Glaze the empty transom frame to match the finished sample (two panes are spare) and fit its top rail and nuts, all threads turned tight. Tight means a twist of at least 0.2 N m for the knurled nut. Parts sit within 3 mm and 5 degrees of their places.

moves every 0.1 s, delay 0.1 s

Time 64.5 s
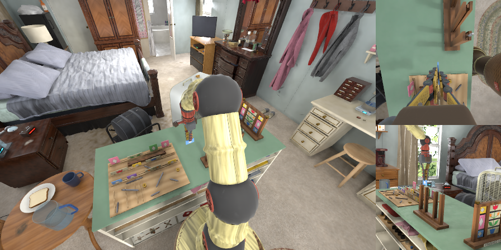C543 R508675406506600504540502408003e521543319

R548466493500500497500
R547468493501500497500
R545475493501500497500
R541482493500500496500
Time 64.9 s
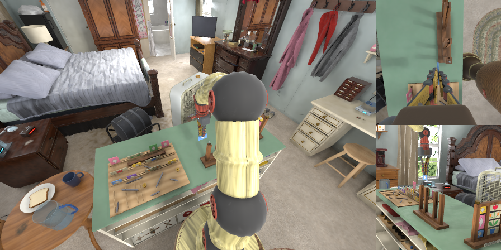C543 R528661404510599506540502408003e528538309

R534490495
R525497496500500498500
R516503497
R508504498
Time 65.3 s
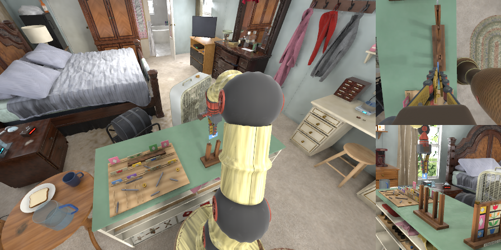C543 R543657402512599506540500408003e531536306

R503502498501500499500
hold
hold
hold
